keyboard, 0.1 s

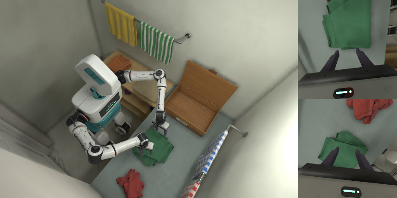R 42 1367 348, 12 99 -6, -96 13 26, 70. L 164 1366 507, 13 99 -10, -79 17 59, 70. Base. Camera 2303, 4 86 51, 100 -5 0

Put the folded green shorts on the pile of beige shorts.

R> a4 f3 w2 q8 j1 z3 L> a2 f2 w1
